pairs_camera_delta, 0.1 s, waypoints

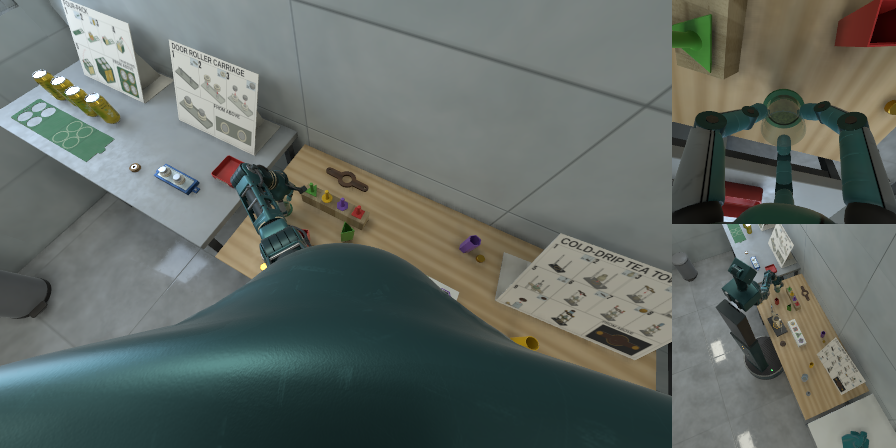R -193 -71 902, 0 43 90, -65 69 -32, 44, tips 0 -31 152, 26 15 152, -25 15 152. Base. Camera 882, 0 -43 -90

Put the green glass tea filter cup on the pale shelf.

position x=+8 y=-16 z=-33 rotation rx=-0.2 ry=+0.1 rz=+0.0 grip=-14 thumb thumb_x=+0 thumb_y=+13 thumb_z=-4 index index_x=-17 index_y=-9 index_z=-7 middle middle_x=+16 middle_y=-9 middle_z=-6 | base forward=+0 left=+0 turn_left=+0.0
